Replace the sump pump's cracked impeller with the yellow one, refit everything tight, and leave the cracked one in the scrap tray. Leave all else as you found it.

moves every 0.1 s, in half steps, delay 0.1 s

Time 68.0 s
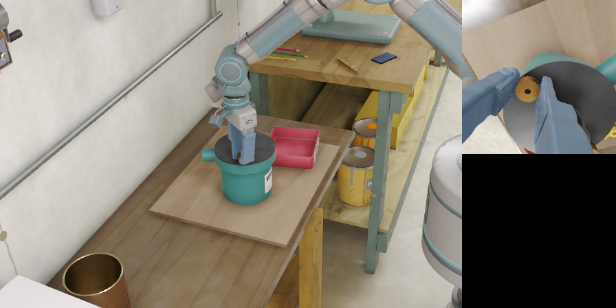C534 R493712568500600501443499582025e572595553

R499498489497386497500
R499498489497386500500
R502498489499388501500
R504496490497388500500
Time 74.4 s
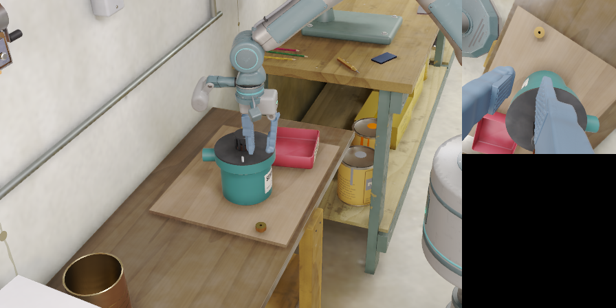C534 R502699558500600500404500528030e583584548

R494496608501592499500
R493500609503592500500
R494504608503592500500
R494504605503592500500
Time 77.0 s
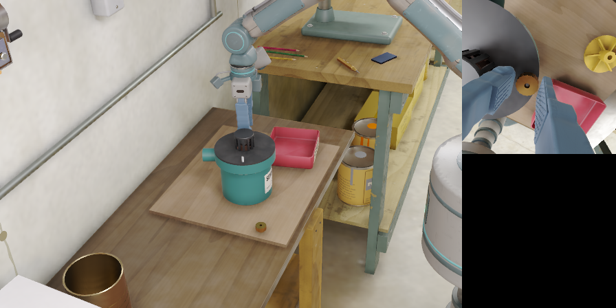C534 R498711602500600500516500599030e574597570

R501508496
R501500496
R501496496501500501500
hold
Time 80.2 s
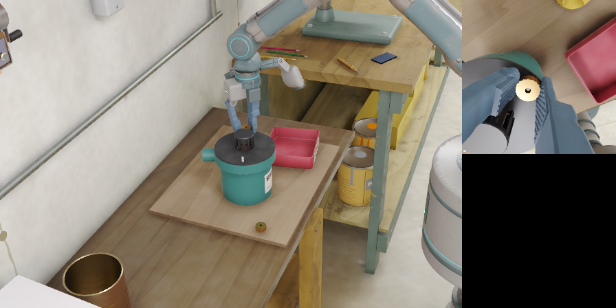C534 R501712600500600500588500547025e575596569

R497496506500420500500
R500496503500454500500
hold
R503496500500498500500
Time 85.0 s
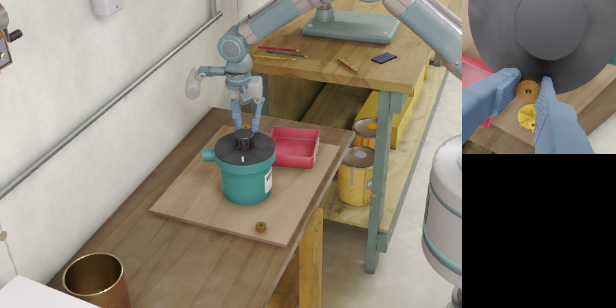C534 R495713599499600501400499498023e572599568

R508496488499384499500
R509496490499384499500
R511496491499386499500
R511496494499386499500
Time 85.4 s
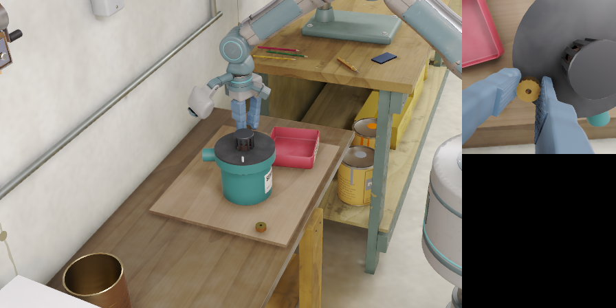C534 R496713596499600501442500418023e573597567

R514496496499384499500
R513496498500384497500
R513496501500386497500
R514496502500386497500
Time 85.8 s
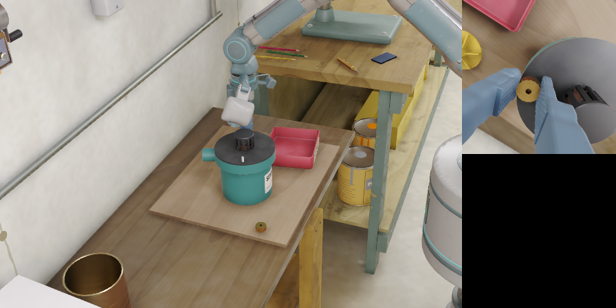C534 R499713596499600500521500402023e574596567

R512496505500384497500
R510496507500384497500
R509496508500384497500
R506496508500384497500
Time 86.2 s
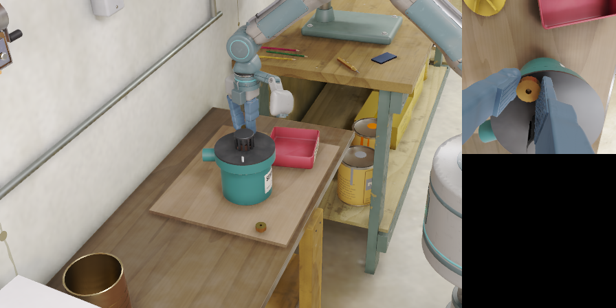C534 R500712597499600500581501441023e575595567

R505496510500384497500
R502496510499386499500
R500494508500386500500
R498492509500388500500
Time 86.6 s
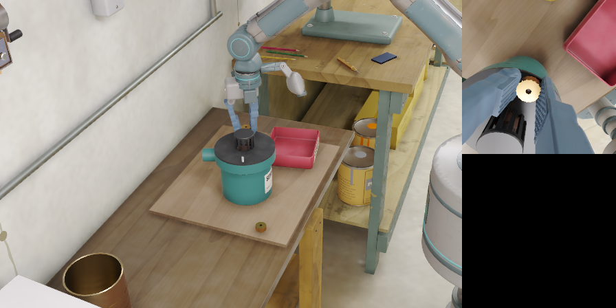C534 R501712600499600500595501530023e575596569

R497490506500402500500
R497488503500424500500
R500488500500456500500
hold
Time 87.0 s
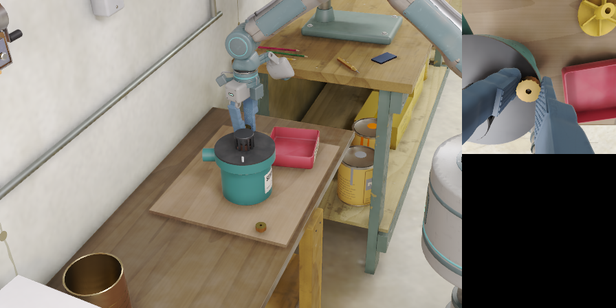C534 R500712601499600500562500578023e575596569

hold
R504488498
R504488498500500500510
R506492500500500500507
R506496503
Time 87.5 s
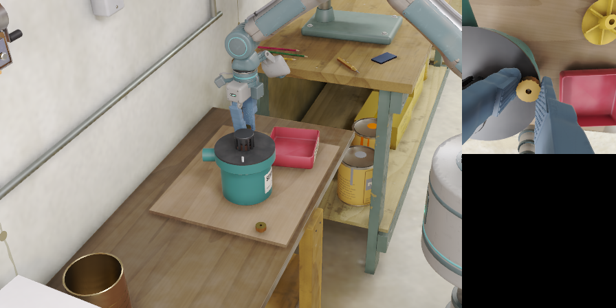C534 R499712601499600500556500583023e575596569

hold
R503502503500506497500
R504500498500528500500
R508498494500556500500
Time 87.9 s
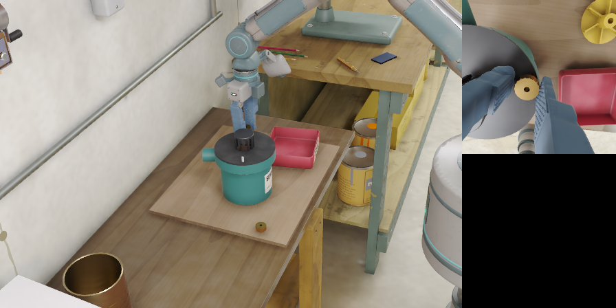C534 R500712602500600500557500582030e575597570

R511496491500586500500
R511498488501606499500
R508498485501614499500
R503498484500616500500
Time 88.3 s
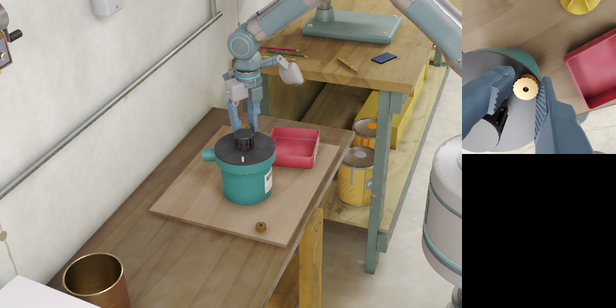C534 R501712600500600500592500539030e575596569

R501496484501616501500
R499496486501616501500
R496496486500614500500
R492498488500614500500
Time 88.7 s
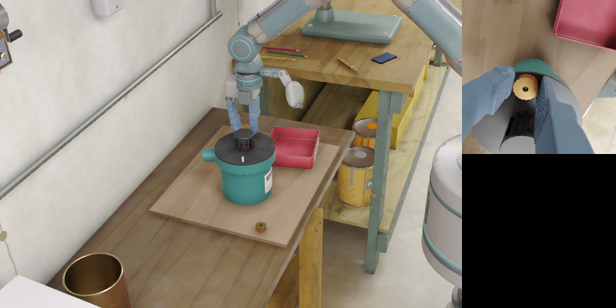C534 R501712597500600501591501458030e576595567

R490500491500616500500
R488498492500616500500
R489496498500616500500
R487496499501614501500
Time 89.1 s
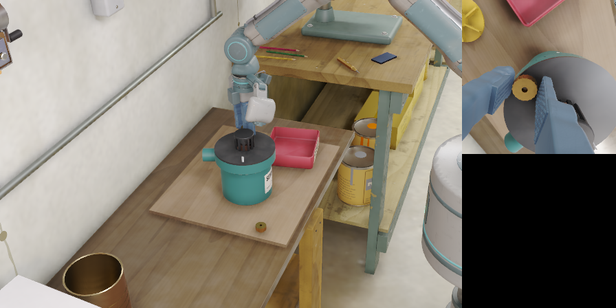C534 R498712595500600500520500402030e574596566

R487498502501614501500
R488498505501616501500
R490498508501616501500
R492496512501616501500
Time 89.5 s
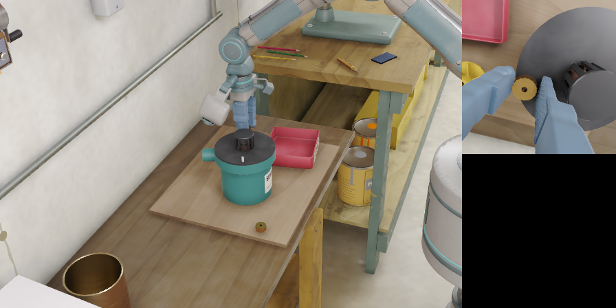C534 R496712595501600500450500413030e572598567

R495496512501614501500
R498498514501614501500
R501498514501614501500
R502498515501616501500
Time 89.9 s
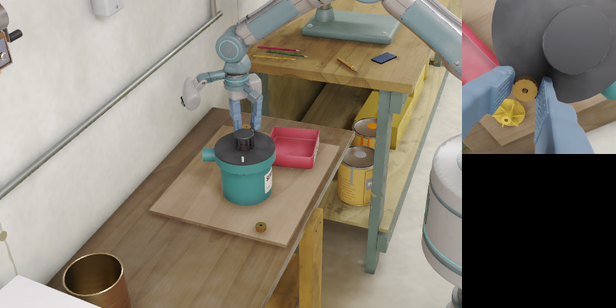C534 R494712598500600500402500478030e571599568

R506496514501616501500
R508496512500612500500
R510496509500596500500
R512498505501576499470
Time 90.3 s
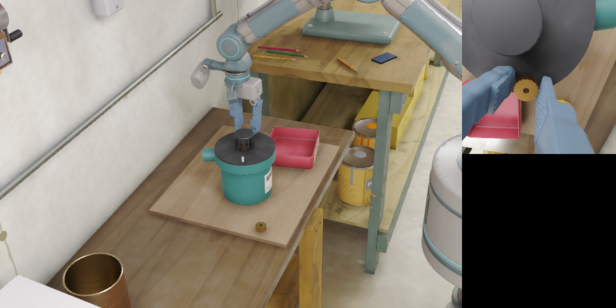C534 R495712601500600500418500557030e572600569

R508498500503544500500
R506498497
hold
R503498497500494500500
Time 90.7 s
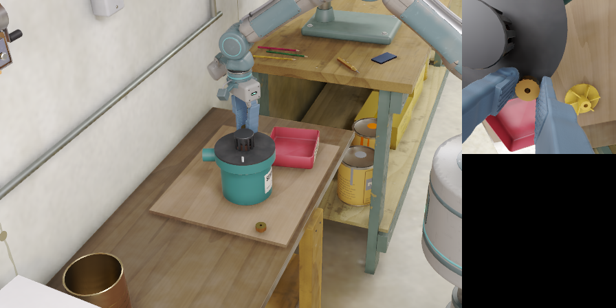C534 R496712601500600500444499583025e572599569

R501498496499470499500
R498498493499442499500
R498498490499414499500
R498498487499396499500
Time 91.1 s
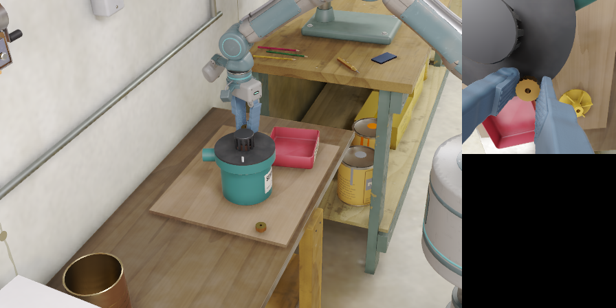C534 R496712601499600501428499569025e572599569

R499498486499386499500
R502498486497384497500
R505498486497384497500
R506498487497384497500
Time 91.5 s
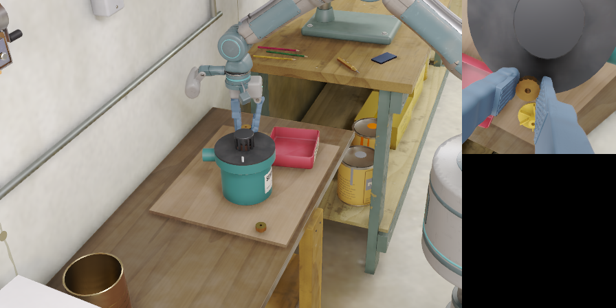C534 R495712599499600501400499499025e572599568

R509498487497384497500
R512498489500384497500
R512498492500384497500
R514498494500386497500
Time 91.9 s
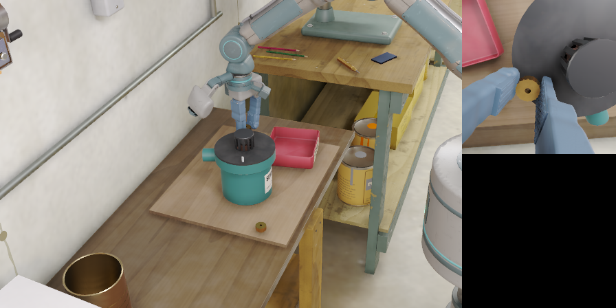C534 R496712596499600500434499425025e573597567

R514498496500386497500
R514498499500384497500
R514498502500384497500
R513496504500384497500
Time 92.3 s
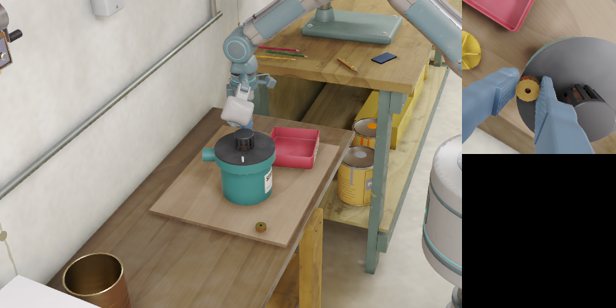C534 R499712596499600500522500402025e574596567

R512496505500386497500
R510496507500386500500
R509496508500384500500
R505496510501384499500
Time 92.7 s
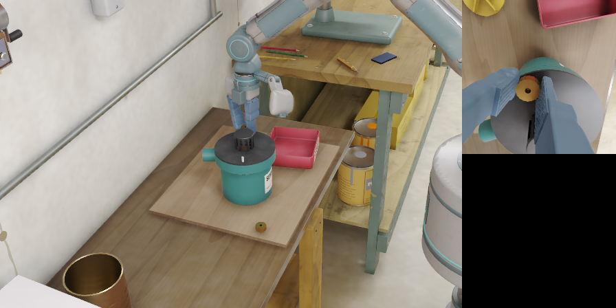C534 R500712597499600500581500441025e575595567

R502496510500384500500
R502496510500384500500
R498494509500384500500
R496492507500388500500
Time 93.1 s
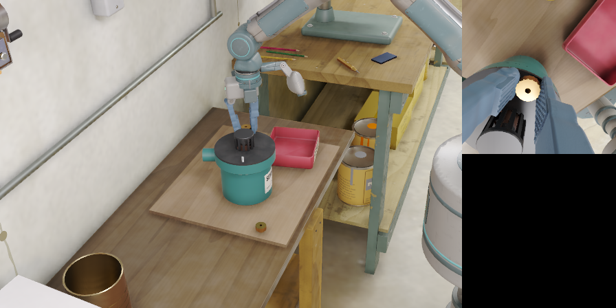C534 R501712599500600500598500520025e575595568

R496490504500404500500
R497488503500424500500
R499488499500456500500
hold
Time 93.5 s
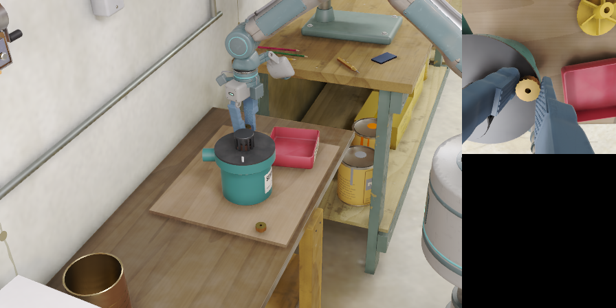C534 R500712601500600500562500578025e575596569

R503488497
hold
R503488497500500500510
R504492498500500500505
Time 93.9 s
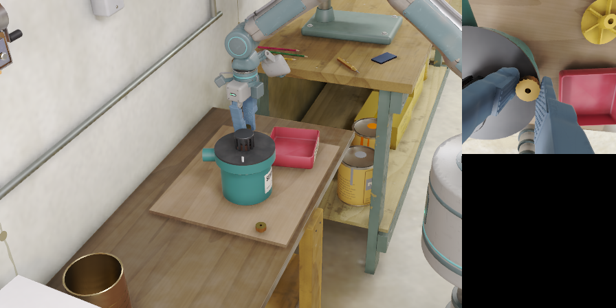C534 R500712601500600500556500583025e575596569

R504496501
R504502501
R501502501500506500500
R504498498500528500500
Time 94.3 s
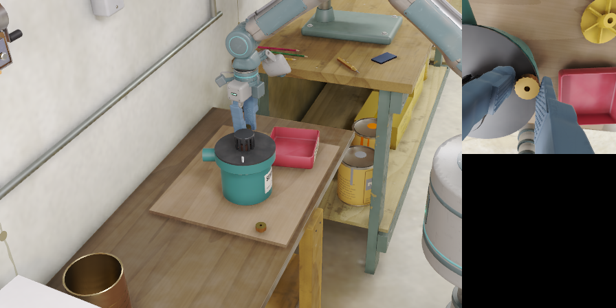C534 R500712602500600500556500583030e575596569

R508498494500556500500
R511498491500586500500
R509498487500606500500
R508496485500614500500
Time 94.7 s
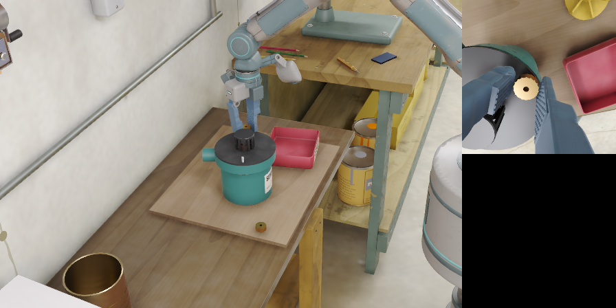C534 R501712600500600500592500539030e575595569

R503496484500614500500
R502496486500616500500
R499498486501616499500
R495498488501616499500
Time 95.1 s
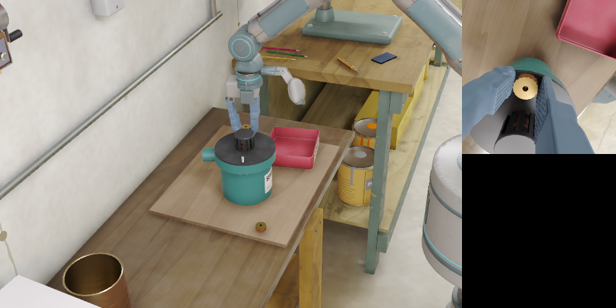C534 R502712597500600500595500468030e576595568

R492498488500614500500
R490498491500614500500
R490496493501616501500
R487496496501616501500
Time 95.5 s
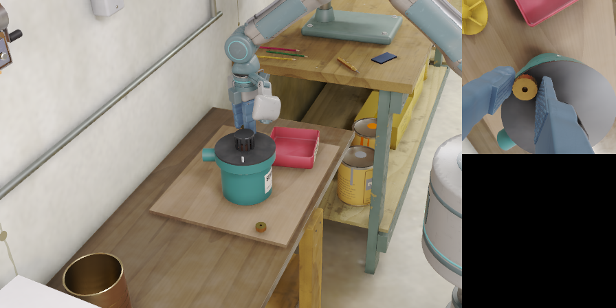C534 R499712595500600500531500405030e574596566

R489496498501616501500
R487498502500614500500
R488498505501614501500
R489498509501616501500
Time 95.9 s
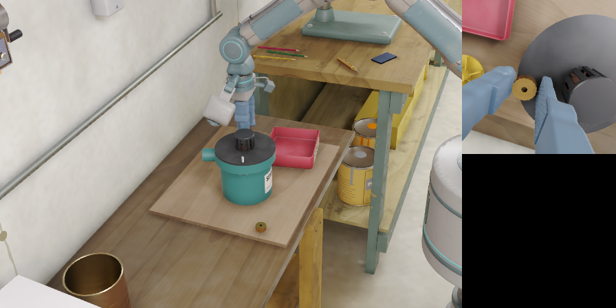C534 R496712595501600500450501413030e572598566

R493496510501616501500
R496498513501616501500
R496498513501614501500
R498498514501614501500
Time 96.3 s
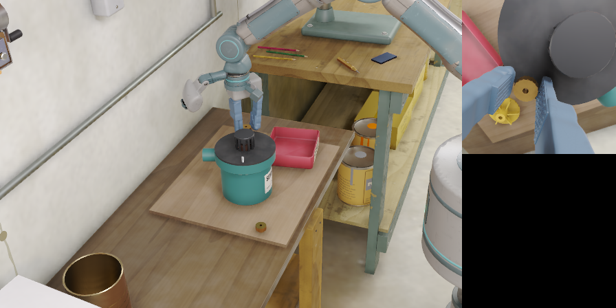C534 R494712597500600500405500469030e572599567

R502496515501616501500
R506498514501616501500
R508496512501612501500
R510498509500596500500
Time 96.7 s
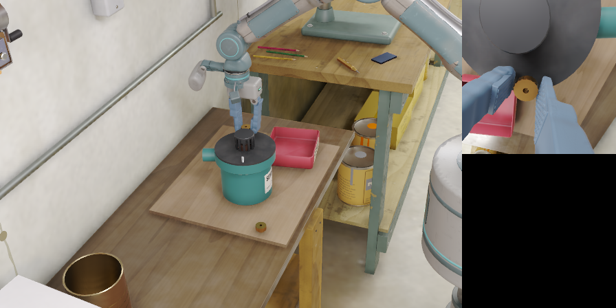C534 R495712600500600500413500549030e572600569

R512496505501574499470
R510498501501542499500
R506498497
R503498497500502500500
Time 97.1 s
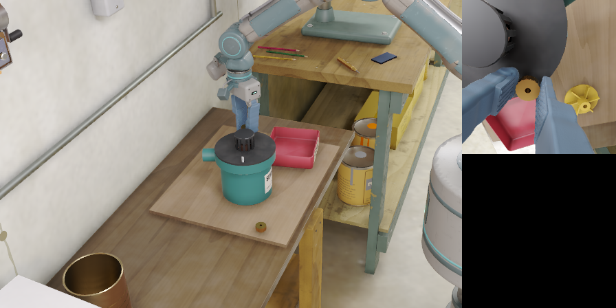C534 R496712601500600500443500582025e572599570

R503498497500496500500
R501498496500472500500
R500498494499444499500
R498498490499416499500
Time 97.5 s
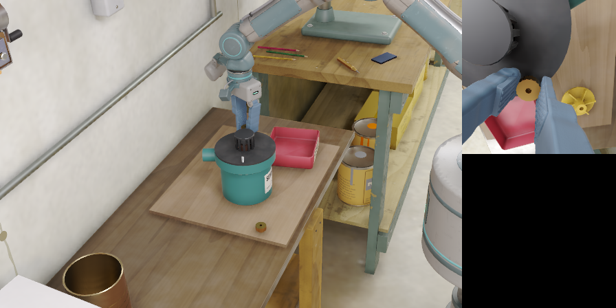C534 R496712601500600501433499574024e573599569

R497498489499396499500
R499498486499386499500
R501498487499386499500
R504498487499386499500
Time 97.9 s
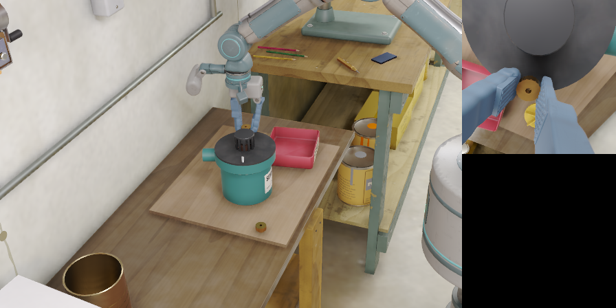C534 R495712599499600501400499499024e572599568

R506498487499386499500
R508498488499386499500
R509498490499386499500
R511496491500386497500
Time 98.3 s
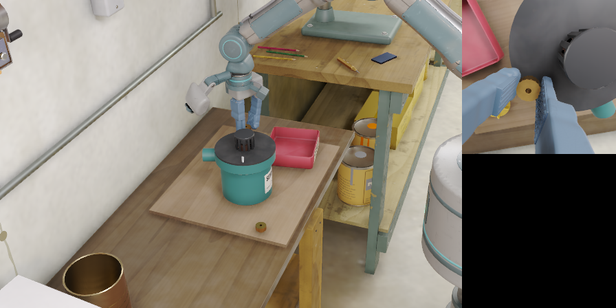C534 R496712597499600500425499433024e573598567

R512494492500390497500
R512490495499406499500
R511490497499426499500
R507490498500458497500
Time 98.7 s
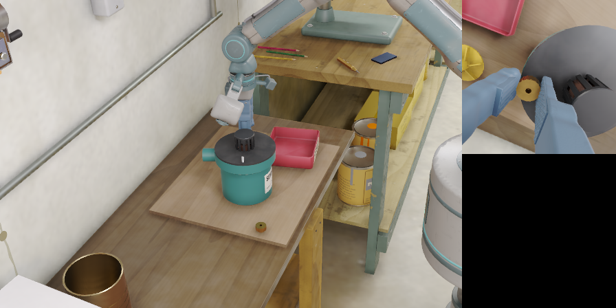C534 R498711596499600500495500400024e574596567

R504496498501484499500
R501496499500498500500
hold
hold
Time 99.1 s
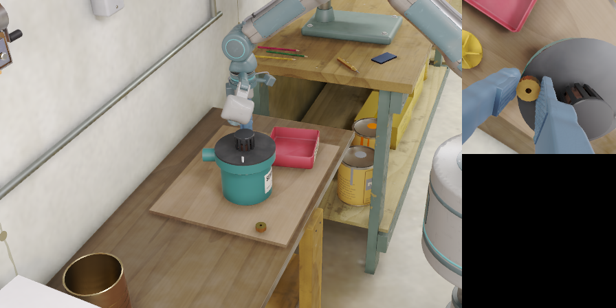C534 R498711596500600500502500400024e574596566

R501484499
R501468499
R500448497
R494434492500504500500
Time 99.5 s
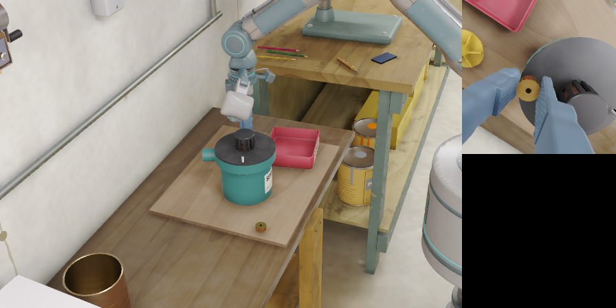C534 R498707595500600500502500400024e575595566

R474434472500512500500
R452444446500522500500
R432464426500528500500
R426482417500530500500
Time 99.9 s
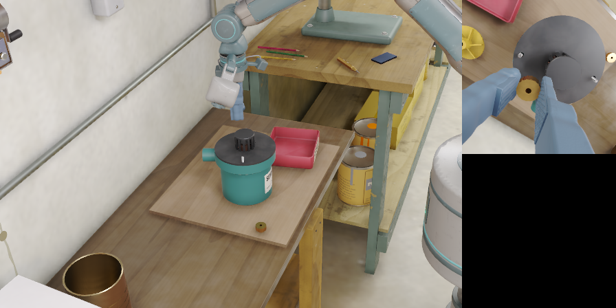C534 R489694586500600500488500401024e574594560

R425494416500530500500
R425498416501532501500
R426508417500532503500
R429522420500530503500
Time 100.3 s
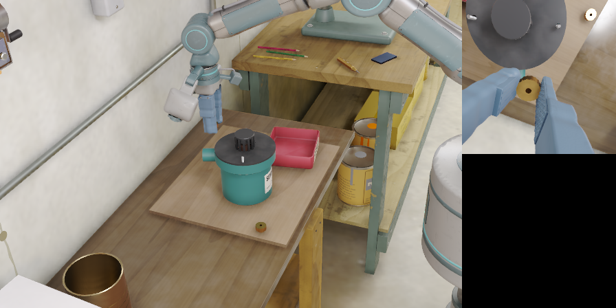C534 R475694570501600501469501405024e566602555

R440548432499524501500
R453574447499518501500
R474596469499512501500
R491608486500506503500
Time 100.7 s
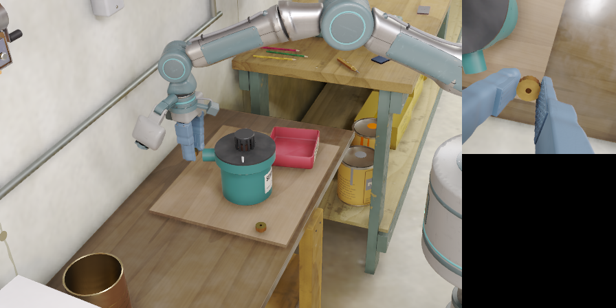C534 R463706557501600500453501411024e555616548

R500612497
R503612500
R504608501
R504602501
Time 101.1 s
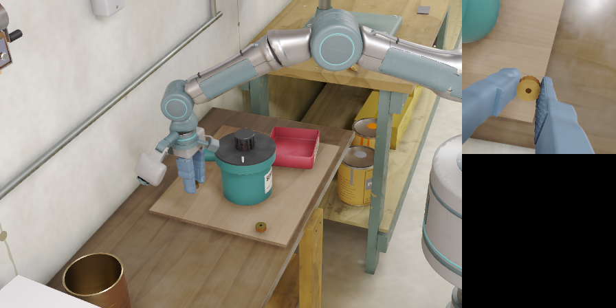C534 R462730556501600500452500412024e550627548

R503580503
R503556503
R504534501
R503522500
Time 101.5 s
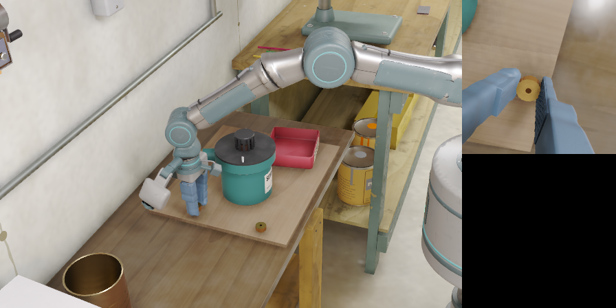C534 R462746556500600500452500412024e547637548

R503510500
hold
hold
hold
hold
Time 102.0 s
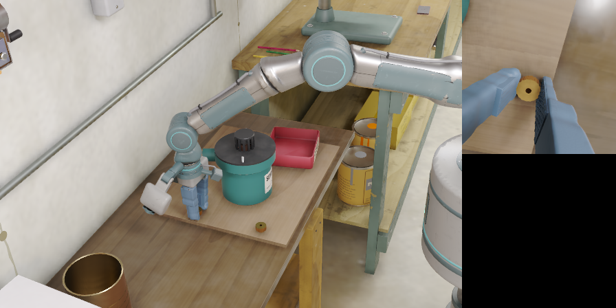C534 R462749556500600500452500412024e546639548

hold
R503496503
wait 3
R503494500
R503494500500500500510
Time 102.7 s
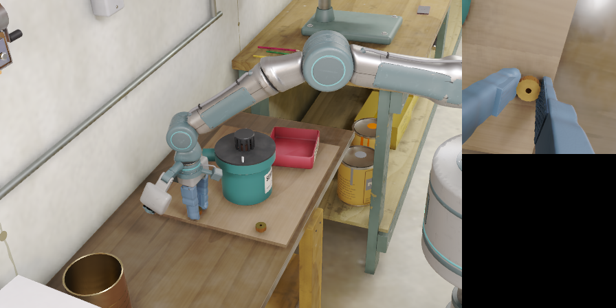C534 R462749556500600500452500412024e546639548

R503494500500500500509
hold
hold
hold
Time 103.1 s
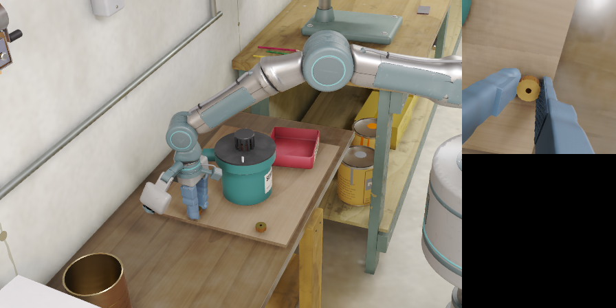C534 R462748556500600500452500412024e546639548

hold
R503494500
R501482499
R501462496499498501532
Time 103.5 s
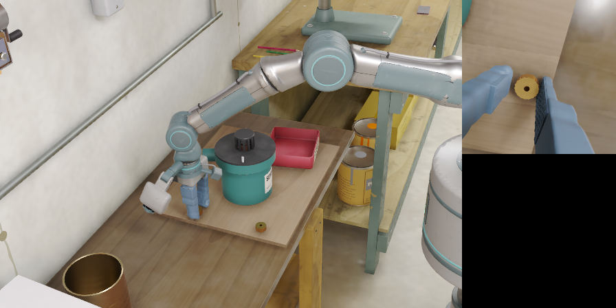C534 R462748556500600500452500412033e546639548

R501436496500494506500
R503412500500490508500
R501394501502484513500
R500388503502482515500
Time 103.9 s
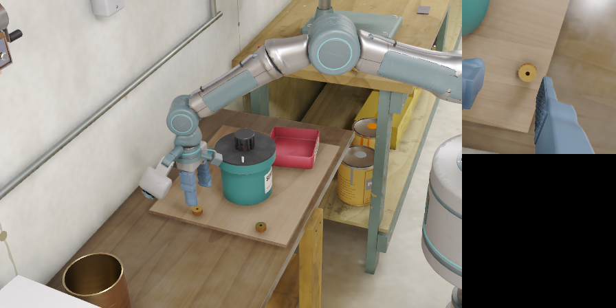C534 R461731555494600501459498409065e551625548

R500388500502480515500
R501386501502480515500
R509388505501480517500
R523392510502480518500
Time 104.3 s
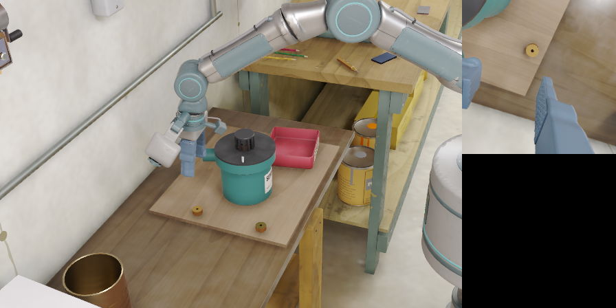C534 R461711556484599501471496404065e558612547

R548408522504480520500
R570426530504482522500
R588454539504486520500
R597476542504490517500
